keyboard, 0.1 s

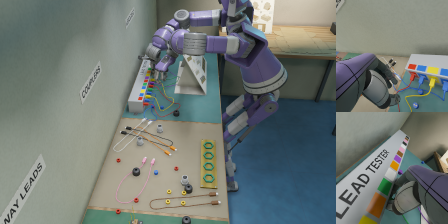R -87 914 1615, 2 100 0, 11 0 99, 6, tips 22 37 125, 21 61 126, 3 54 123, -10 40 65. L -38 786 1313, -2 100 -1, 71 2 70, 21, tips 15 -29 124, 24 -64 126, 6 -64 125, -10 -40 66. Base. Camera 966, 0 60 80, 100 1 0

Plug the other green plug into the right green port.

R> d4 z16 thumb -1 -4 0 index 1 3 0 middle 1 5 1
